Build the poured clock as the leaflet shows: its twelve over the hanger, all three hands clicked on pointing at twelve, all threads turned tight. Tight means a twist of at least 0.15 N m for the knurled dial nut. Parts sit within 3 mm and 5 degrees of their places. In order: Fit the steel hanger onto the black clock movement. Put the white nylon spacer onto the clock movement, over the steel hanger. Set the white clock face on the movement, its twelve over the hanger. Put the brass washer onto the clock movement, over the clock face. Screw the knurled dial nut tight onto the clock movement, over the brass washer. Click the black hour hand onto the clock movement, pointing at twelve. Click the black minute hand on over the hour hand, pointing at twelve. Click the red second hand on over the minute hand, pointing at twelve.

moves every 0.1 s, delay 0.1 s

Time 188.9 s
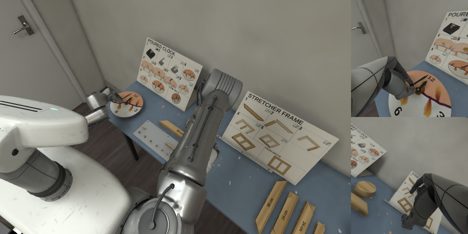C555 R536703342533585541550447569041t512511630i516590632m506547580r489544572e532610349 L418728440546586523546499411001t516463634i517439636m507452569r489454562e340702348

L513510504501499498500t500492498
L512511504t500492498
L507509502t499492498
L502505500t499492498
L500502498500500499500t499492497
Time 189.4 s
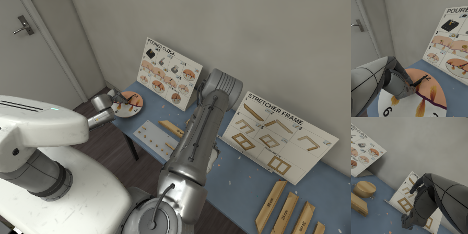C555 R536703342532585541550447569041t512511630i516590632m506547580r489544572e532610349 L423733443548585524547499412001t516463635i517439636m507452569r489454562e345704349

Lt499491497
Lt499492497
Lt499492498
Lt499492498
Lt499492498
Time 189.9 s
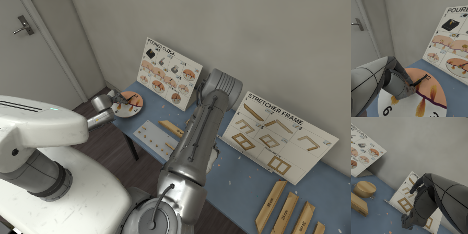C555 R536703342532585541550447569041t512511630i516590632m506547580r489544572e532610349 L423734442548584524547498412001t516463634i517439636m507452569r489454562e345705348

L501498499t499492498
L502498498t499492498
L502498498t499492498
Lt499491498
Lt499491498
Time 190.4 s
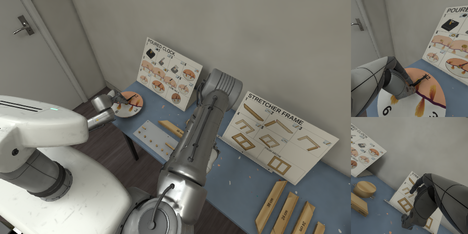C555 R536703342533585541550447569041t512511630i516590632m506547580r489544572e532610349 L424733442548584524547498412001t516462635i517439636m507452569r489454562e346705348

Lt499492498
L500499499t499492497
Lt499492497
L499500499t499492497
L499501499t499492498
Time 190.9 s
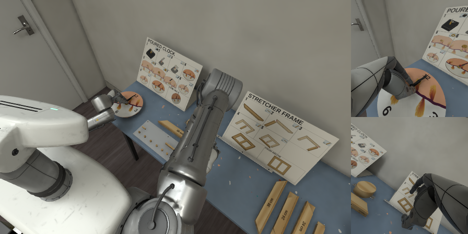C555 R536703342533585541550447569041t512511630i516590632m506547580r489544572e532610349 L424733442548584524547498411000t516462634i517439636m507452569r489454562e346705348

L500501499t499492498
Lt499492498
Lt499492498
Lt499492498
Lt499492498
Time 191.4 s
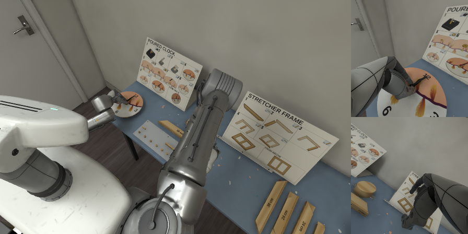C555 R536703342533585541550447569041t512511630i516590632m506547580r489544572e532610349 L423734443548584524547498412001t516463635i517439636m507452569r489454562e346705348

Lt499491497
L500500499t499491497
Lt499492498
L500501498t499492498
Lt499492498
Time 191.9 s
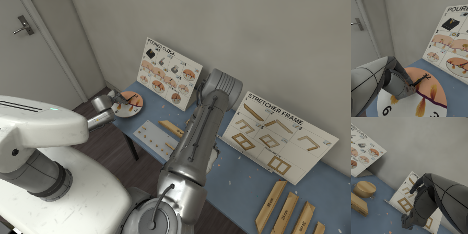C555 R536703342532585541550447569041t512511630i516590632m506547580r489544572e532610349 L423734443548584524547498412001t516463635i517439636m507452569r489454562e346705348

Lt499491497
Lt499492497
Lt499492498
Lt499492498
Lt499496499i501504499
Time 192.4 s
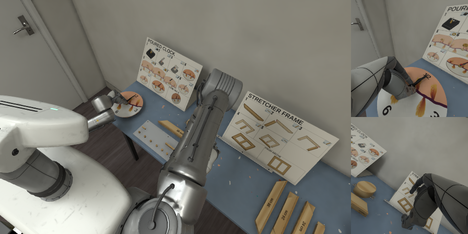C555 R536703342532585541550447569041t512511630i516590632m506547580r489544572e532610349 L423735442548584524547498412001t516463634i517439636m507452569r489454562e346705348

Lt500500499i500499500
Lt500501500
hold
Lt500501500i500499500
Lt500501500
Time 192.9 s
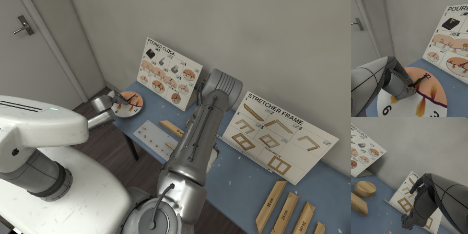C555 R536703342532585541550447569041t512511630i516590632m506547580r489544572e532610349 L423735442548584524547498412003t516464635i517438636m507452569r489454562e346705348

Lt499504500i499495500
Li499496500
Lt500501500i499496500m500500502r500501502
Lt500498500r500502505
Lm500501507r500501506
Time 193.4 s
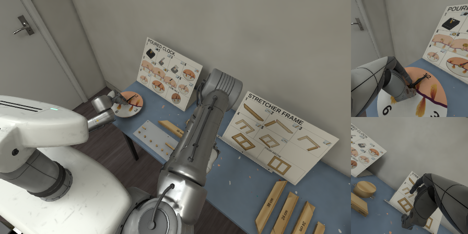C555 R536703342533585541550447569041t512511630i516590632m506547580r489544572e532610349 L423735442548584524547498412008t516467635i517433636m507452570r489455563e346705348

Lm500500505r500501506
L501498499499500503500m500500505
L502497500497500507500i500501499m500499504
L503497500495500511500m500500502r500500501e509493523
L504497500494500514500m500500502r500500501
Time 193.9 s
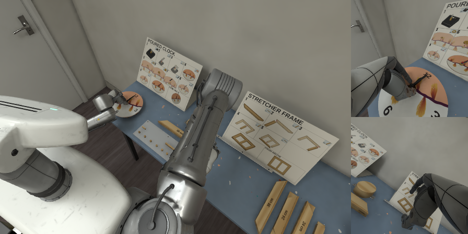C555 R536703342533585541550447569041t512511630i516590632m506547580r489544572e532610349 L423735443543588522547499412006t516466635i517433636m507453578r489456570e347705350

L504496500493500517500m500500502
L504496501492500518500
L504496501492500517500
L504497500492500517500
L503496500493500516500
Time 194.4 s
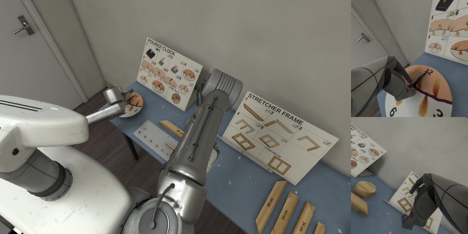C555 R536703342533585541550447569041t512511630i516590632m506547580r489544572e532610349 L424734443516598510547501412006t516466635i517433635m507453580r489456571e355701363

L503497499494500514500
L502497499496500510500
L501498499498500505500
hold
hold
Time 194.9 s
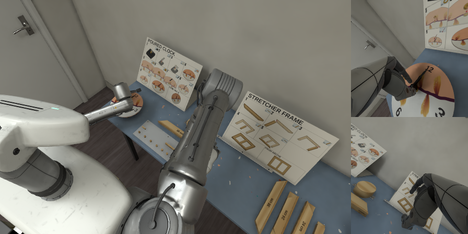C555 R536703342532585541550447569041t512511630i516590632m506547580r489544572e532610349 L424734443498600503546503411006t516466635i517433635m507453580r489456571e363699371

hold
Lt500497500i500501500
L500499499t501494500i500504501
Lt501494500
Lt500499500i501505500
Lt500500499i501507499
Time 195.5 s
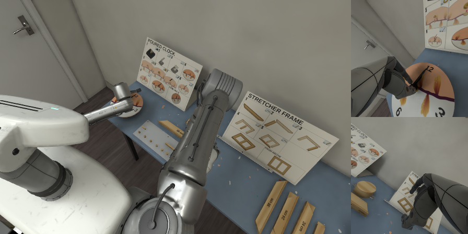C555 R536703342532585541550447569041t512511630i516590632m506547580r489544572e532610349 L424734443498600503546503411002t516462635i517437636m507453580r489456571e363699371

Lt501497499
Lt501490498i501507498m500500499r500500499
Lt502484496i502510496m500500496r500500497
Lt502481494i502514494
L500499499t502482494m500500497r500500497
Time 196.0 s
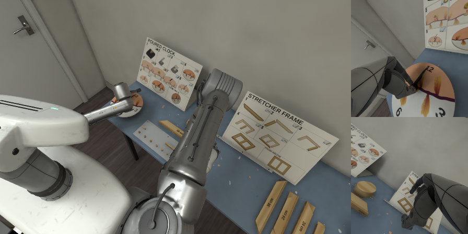C555 R536703342532585541550447569041t512511630i516590632m506547580r489544572e532610349 L424734443499600503546503411000t516462635i517439636m507453579r489456570e363699371

Lt502483494m500500497r500500497
Lt501486495i502511496m500500497r500500497
Lt500497499i501502499m500500497r500500497
Lt500496499i501504499m500500497r500499497
Lt500494498i501505498m500500497
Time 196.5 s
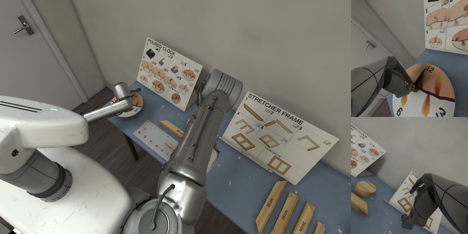C555 R536703342532585541550447569041t512511630i516590632m506547580r489544572e532610349 L424733443499600503546503411000t518454633i518445634m507452573r489456565e363699371

Lt500493498i501506498
Lt500492497i501507497m500499498r500499499
Lt500491497i501508497m500499498r500499498
Lt500491496
Lt500491496m500500498r500499498
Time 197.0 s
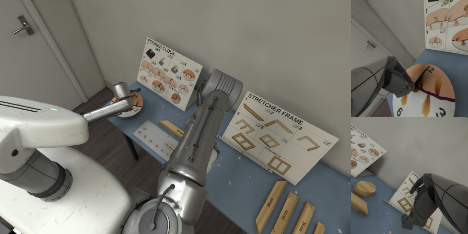C555 R536703342532585541550447569041t512511630i516590632m506547580r489544572e532610349 L424733443499600503546503412000t518455633i519446634m507451569r489454562e363699371

L500505499t500491496
L500508499t500491497
L500509498t500490497
Lt500490497
L500509499t500490496
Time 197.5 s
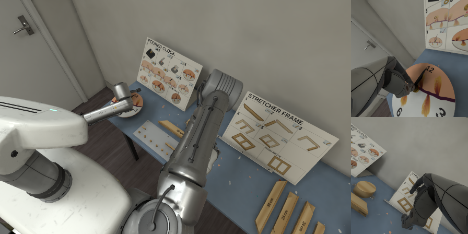C555 R536703342532585542550447569041t512511630i516590632m506547580r489544572e532610349 L424733443499600503547504412000t518455633i518446634m507451568r489454560e363699371

L499510499t500491496
Lt500491496
Lt500490497
L500510499t500490497
Lt500490497
L500501500500500500500t500491497
L499503500t500496498i501502498m500500502r500501502
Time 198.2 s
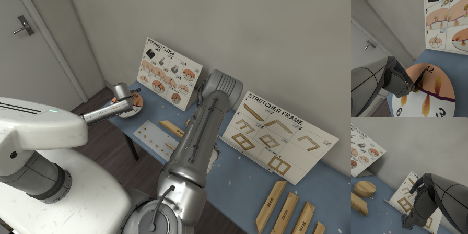C555 R537703342532585542550447569041t512511630i516590632m506547580r489544572e532610349 L424733443499600503547504412000t518455633i518446634m507451568r489454560e363699371

L499505499499500500500t499506500i499493500m500501505r500501506
L499504498t498512501i498486502m500503509r500504508
L499500498t497514502i497485503m499501509r500503508
L499496498t497515503i497486503r500501506
L500493498t497514502i499496500m500500502r500499503
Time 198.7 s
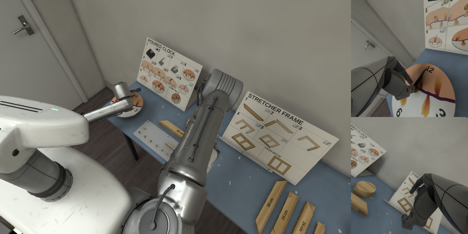C555 R536703342532585541550447569041t512511630i516590632m506547580r489544572e532610349 L424733443499600502546503411005t516464633i516432636m507453578r489458569e363699371

Lt499503501m500500502
Lt500498500
L500498498
hold
L500498499
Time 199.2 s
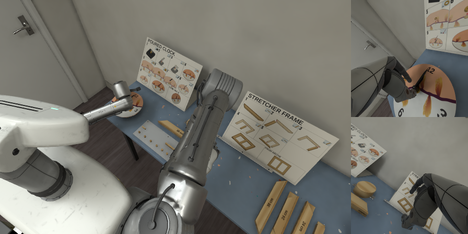C555 R536703342532585541550447569041t512511630i516590632m506547580r489544572e532610349 L424731443499600502547503412011t515469635i516430635m507453580r489457571e363699371

L501494498
L502489496
L508491488501500499500
L515496478502499497500
L524501466503499495500e509513486
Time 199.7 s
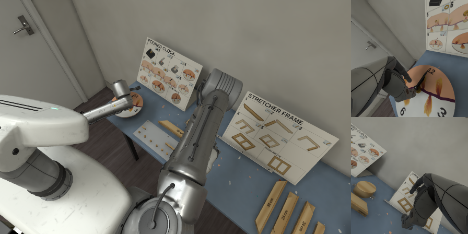C555 R536703342533585541550447569041t512511630i516590632m506547580r489544572e532610349 L425728441499600503547503412011t515469635i516430635m507453580r489457571e364699371

L529503459504499494500e511515482
L531504455504499494500e514517480
L531504454504499493500e516518478
L532504455503499493500e518517477
L532504455503499493500e519516477
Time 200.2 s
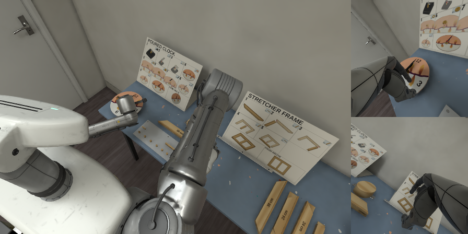C555 R536703342532585541550447569041t512511630i516590632m506547580r489544572e532610349 L439730421510599510548504413011t515469635i516430635m507453580r489457571e369707361

L532504455504499493500e519515477
L531504454504499493500e519514476
L531504455503499493500e521514473
L531504455503500493500e525516462
L531505455504500494500e524515460
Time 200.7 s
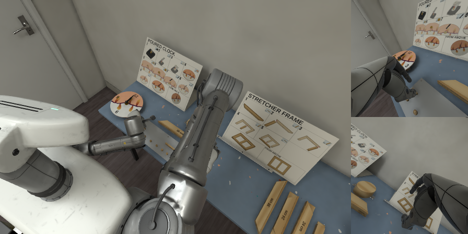C555 R536703342532585541550447569041t512511630i516590632m506547580r489544572e532610349 L456732399522596517551503414011t515469635i516430635m507453580r489457571e378715348

L531504454504499493500e522510466
L531504455504499493500e520507472
L531505455504499493500e519505473
L531505456503499493500e519504474
L531505455503499493500e519503475
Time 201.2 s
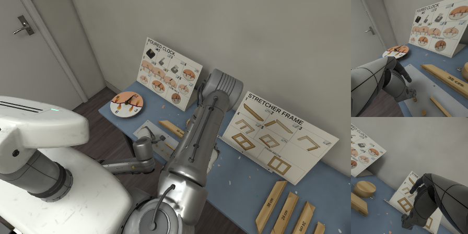C555 R537703342532585541550447569041t512511630i516590632m506547580r489544572e532610349 L473734376532591524552504415011t515469635i516430635m507453580r489457571e389720330

L530504456504500493500e519502476
L527504459503500493500e517501478
L520503469502500495500
L513501480501500497500
L506500491
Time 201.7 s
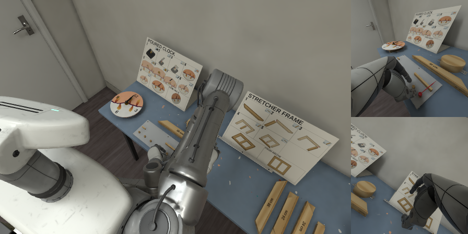C555 R537703342532585541550447569041t512511630i516590632m506547580r489544572e532610349 L488736355542586530554503416011t515469635i516430635m507453580r489456571e398721318

L501500497500500499500
hold
hold
hold
hold
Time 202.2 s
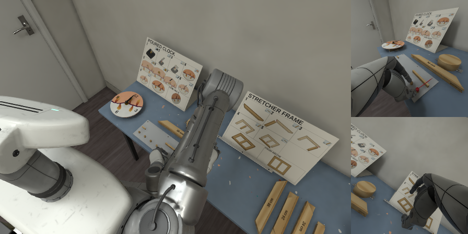C555 R537703342532585541550447569041t512511630i516590632m506547580r489544572e532610349 L489736353543585530554503416011t515469635i516430635m507453580r489457571e399721316

hold
L498500500
hold
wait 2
L503503501
L506508504
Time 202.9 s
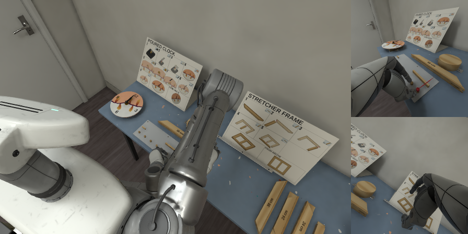C555 R537703342532585541550447569041t512511630i516590632m506547580r489544572e532610349 L489737353543585530554503416011t515469635i516430635m507453580r489457571e399721317

L510513506
L510516507
L507515505500500499500
L502511501
L499505499
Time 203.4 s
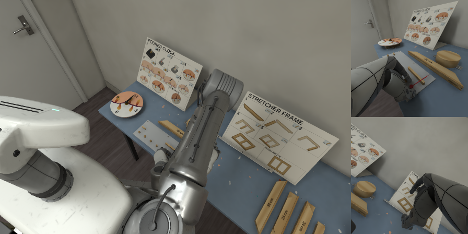C555 R537703342532585541550447569041t512511630i516590632m506547580r489544572e532610349 L494744356543585530554502416011t515469635i516430635m507453580r489456571e401721317

hold
hold
hold
Lt501496500i501503500
Lt501494500i501505500
hold
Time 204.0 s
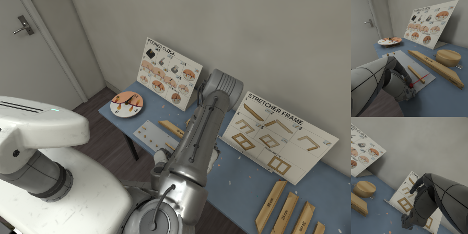C555 R537703342532585541550447569041t512511630i516590632m506547580r489544572e532610349 L494745356544585530554502416006t516465635i517433635m507453580r489457571e401721317

Lt501495500i500505500
Lt501495500i500504500
Lt500499500i500505500
Lt500497499i500502499
Lt501493498i501505498m500500498r500500498
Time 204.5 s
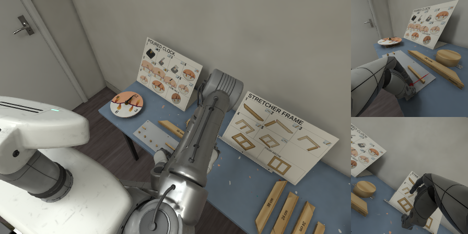C555 R537703342532585541550447569041t512511630i516590632m506547580r489544572e532610349 L494745356544585530554502416001t516463635i517437636m507453580r489456571e401721317

Lt501490497i501506498m500500496r500500497
Lt501491497r500500497
Lt501491497i501506498m500500497r500500497
Lt501492498m500500497r500500497
Lt501492498m500500497r500500497
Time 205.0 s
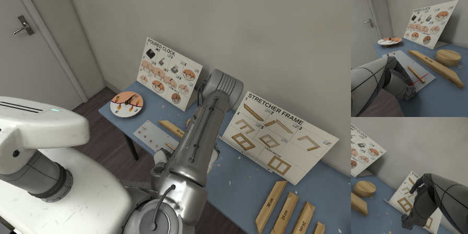C555 R537703342532585541550447569041t512511630i516590632m506547580r489544572e532610349 L494745356544585530554502416000t517461634i517438635m507453576r489456567e401721317

hold
Lt501492498m500500497r500499497
L499497500e501499505
L499493500t501492497m500500497r500499498
L496488503
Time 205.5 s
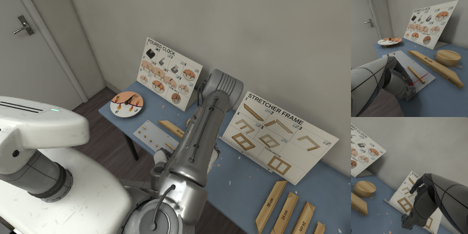C555 R537703342532585541550447569041t512511630i516590632m506547580r489544572e532610349 L494744356544585531554502416000t517461635i517438635m507453572r489455563e401721318

L490484509t501493498m500499498r500499499
L482480518
L475478526e484500517
L470479532e479500522
L466484536500500500500e474499523
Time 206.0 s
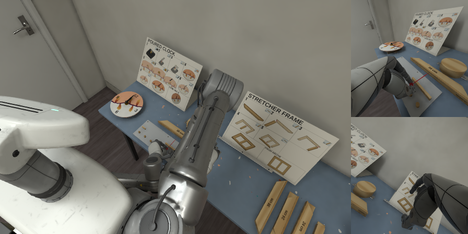C555 R537703342532585541550447569041t512511630i516590632m506547580r489544572e532610349 L486735365544585530554502416000t517461634i517438635m507451570r489454562e397721322

L463489539e469498522
L461493541500501500500e464496523
L460495542e461493523
L460496543500501500500e461491522
L459497543e461489520
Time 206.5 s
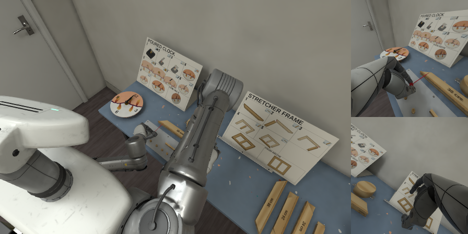C555 R537703342532585541550447569041t512511630i516590632m506547580r489544572e532610349 L467731386544585528553501415000t517461634i517437635m507451570r489454562e380719334

L459498543500501500500e461488519
L459497543e461485519
L460496543500501500500e463483518
L460496543e464481517
L460496542501501500500e465480517
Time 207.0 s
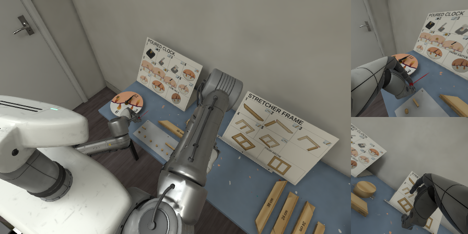C555 R536703342532585541550447569041t512511630i516590632m506547580r489544572e532610349 L446730409545585526551500414000t517461634i517437635m507451570r489454562e359712343

L460496542501501501500e466479516
L460496542500501501500e469478515
L461496541500501500500e472477513
L464497538500501500500e475478512
L471497531e482482510
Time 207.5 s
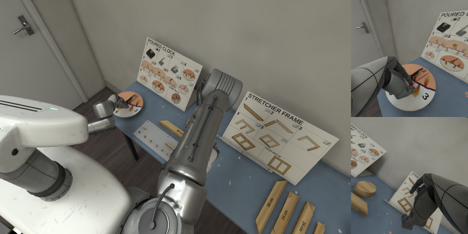C555 R536703342532585541550447569041t512511630i516590632m506547580r489544572e532610349 L424728433546586525548500413000t517461634i517437635m507451570r489454562e339699352

L480497521e489488507
L489498511
hold
hold
hold
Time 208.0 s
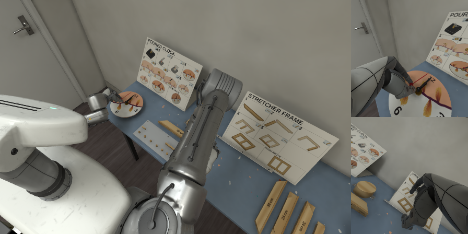C555 R536703342532585541550447569041t512511630i516590632m506547580r489544572e532610349 L418728440545586525548500413000t517461634i517437635m507451570r489454562e335695354

hold
hold
hold
L502499498
hold
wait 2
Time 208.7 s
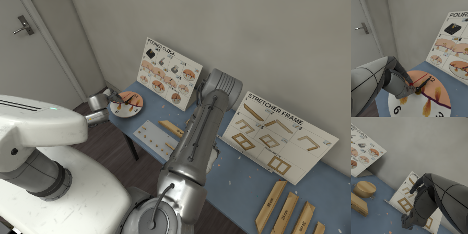C555 R536703342532585541550447569041t512511630i516590632m506547580r489544572e532610349 L419728440545585525549500413000t517461634i517437635m507451570r489454562e336696354

L505503501499500500500
L510507504
L513511505499500500500
L511511504499500500500
L507508502499500500500
L502505499
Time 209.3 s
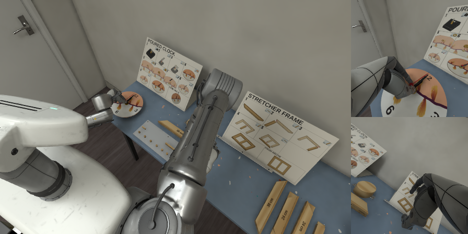C555 R536703342532585541550447569041t512511630i516590632m506547580r489544572e532610349 L423732442545586524549498413000t517461634i517437635m507451570r489454562e341698356

L500502498
hold
hold
hold
Lt500496499i500503499
Lt500501500i500500501
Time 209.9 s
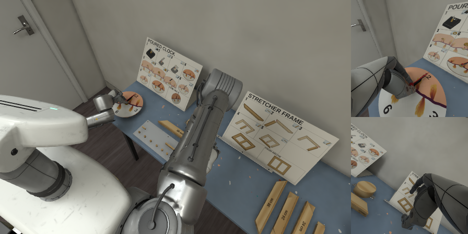C555 R536703342532585541550447569041t512511630i516590632m506547580r489544572e532610349 L424734442545586523549498413000t517461634i517438635m507451570r489454562e342698356

Li500499500
Lt500501500
Lt500501500i500499499
Lt500501500
Lt500502500i500497500
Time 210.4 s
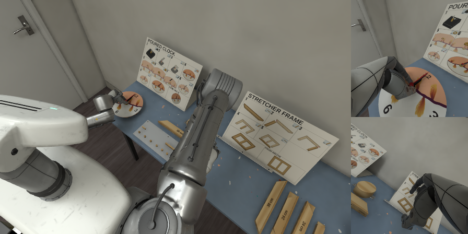C555 R536703342533585541550447569041t512511630i516590632m506547580r489544572e532610349 L424734442545586523549498413003t516462634i517436635m507451570r489454562e342698356

hold
Lt500502500m500500502r500501502
Li499500500r500502505
Lt500501500m500502505r500501506
Lm500501504r500501506
